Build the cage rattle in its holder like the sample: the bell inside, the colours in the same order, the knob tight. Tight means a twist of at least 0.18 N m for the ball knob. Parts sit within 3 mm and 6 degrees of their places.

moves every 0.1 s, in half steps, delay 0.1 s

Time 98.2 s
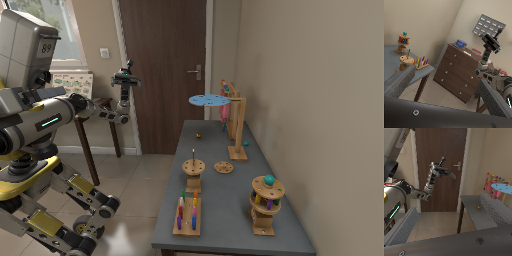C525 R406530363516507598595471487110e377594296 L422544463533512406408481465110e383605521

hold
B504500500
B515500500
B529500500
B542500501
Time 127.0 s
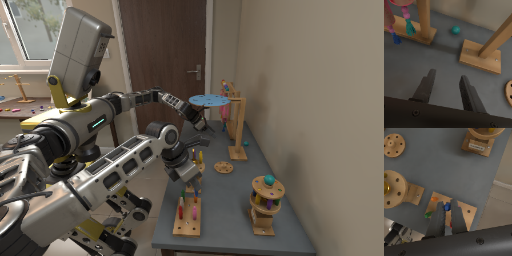C525 R504597355537590522551500414011e434563291 L530612467572569503504500400042e445569521

R508476553500468500500
R507480555501468498500
R507484558501466498500
R508484563500468500500
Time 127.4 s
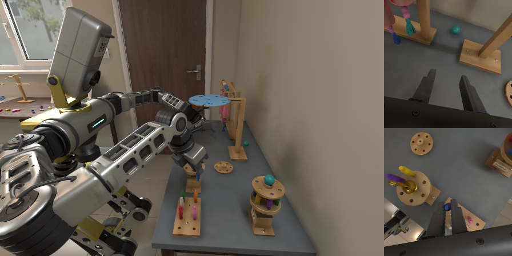C525 R505592366531590530569500428011e442561297 L530612467572569503504500400042e445569521

R510490572500472500500
R511498577500476500500
R509514562500484500500
R505526539
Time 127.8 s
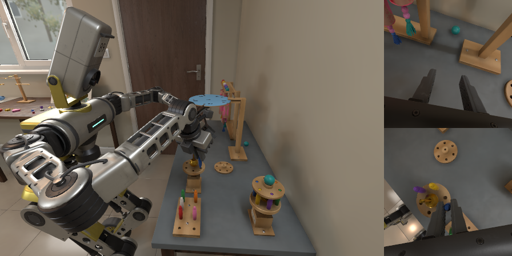C525 R507590383523590536584500446011e450561307 L530612467572569503504500400042e445569521

R503520517
hold
hold
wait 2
R500506500
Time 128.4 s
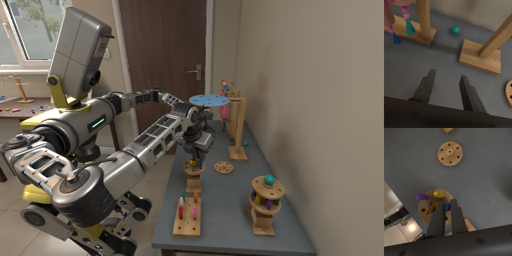C525 R508594386523590536585500447011e453562311 L530612467572569503504500400042e445569521

R498512499
R498516499
R500516500
R500512500
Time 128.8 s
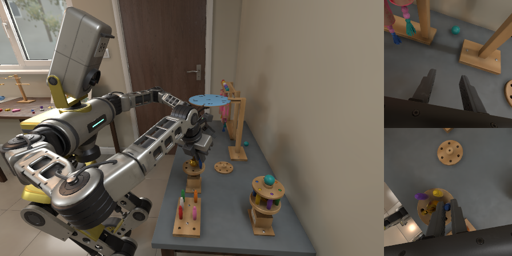C525 R508596386523590536585500447011e453563310 L530612467572569503504500400042e445569521

hold
R500500500
hold
R500500500500500500510
R500500500500500500504e498492499
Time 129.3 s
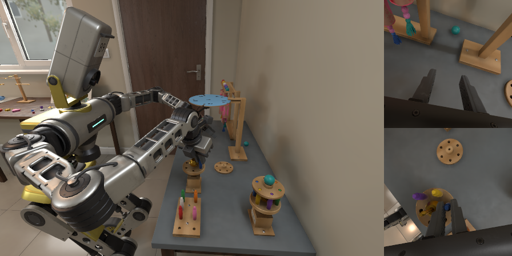C525 R508597386523590536585500447011e452564310 L530612467572569503504500400042e445569521

hold
hold
R498496499500502500500
R493484493500506500500
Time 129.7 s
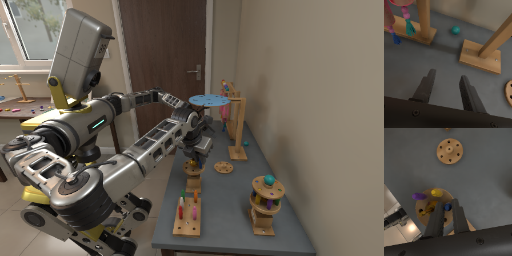C525 R508597386523590536585500447015e452563310 L530612467572569503504500400042e445570521

R487472484500512500500
R481480475500522500500
R477494470500532500506
R477504470500536500500
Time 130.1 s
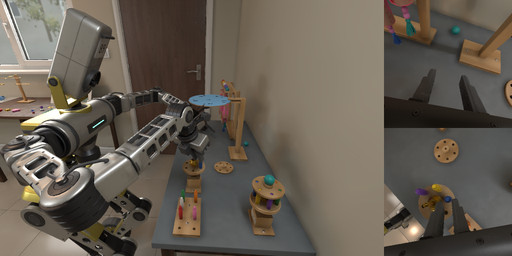C525 R506593384526590535581500441015e450561307 L530612467572569503504500400042e445570521

R480510472501536503500
R482514473501534503500
R482514476500536500500
R483516479500536500500
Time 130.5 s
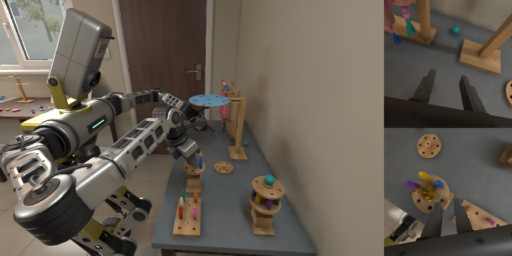C525 R500595377534590526560501420021e446560302 L530612467572569503504500400042e444570521

R484518477499536502500
R484520477499536502500
R484522477500536500500
R482528476499534502500
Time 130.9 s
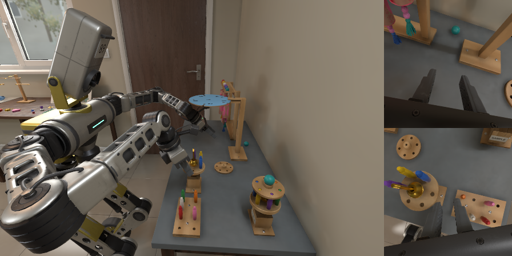C525 R497598372539591517539500408021e444560299 L530612467572569503504500400042e445570521

R481534478499532502500
R483542482500524500500
R488544485500514500500
R494528491
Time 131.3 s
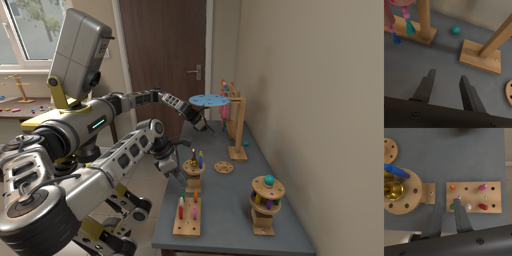C525 R493606367542591506514500401021e442563298 L530612467572569503504500400042e445570521

R497508498
hold
hold
R502518501
